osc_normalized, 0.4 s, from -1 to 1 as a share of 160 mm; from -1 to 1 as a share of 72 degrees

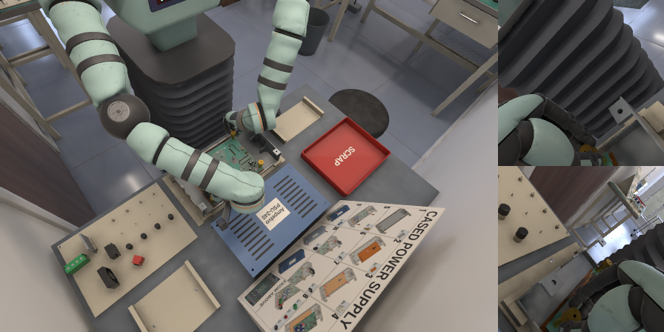R 469 -213 48, 0 0 -100, -99 -15 0, 14, tips 13 25 105, 18 53 105, 3 52 105. L 332 -22 49, -1 0 -100, 99 14 -1, 8, tips 14 -28 105, 18 -46 105, 4 -51 106. Base. Camera 699 -352 731, -31 37 -88, 65 75 8

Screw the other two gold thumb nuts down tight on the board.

[0.002, -0.001, 0.002, 0.001, -0.003, -0.103, 0.75, 0.001, -0.020, -0.004, 0.000, -0.006, 0.002, 0.000, -0.025, 0.000, -0.005, -0.004, 0.060, 0.000, -0.001, 0.103, 0.61, 0.000, 0.035, -0.004, -0.003, -0.047, -0.003, -0.001, -0.031, -0.004, 0.000, 0.000, 0.000]
